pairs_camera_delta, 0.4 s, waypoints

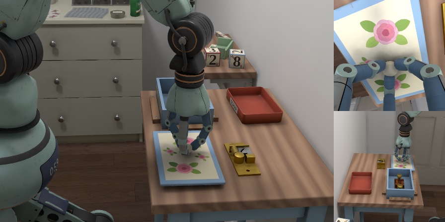R 43 75 925, -2 89 46, 73 33 -60, 16, tips 0 -14 145, 14 8 146, -14 8 146. Base. Camera 541, 2 -88 -47

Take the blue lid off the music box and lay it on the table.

position x=+0 y=+7 z=+4 grip=+10 thumb thumb_x=+0 thumb_y=+27 thumb_z=-18 index index_x=-36 index_y=-21 index_z=-34 middle middle_x=+36 middle_y=-20 middle_z=-33 | base forward=+0 left=+0 turn_left=+0.0
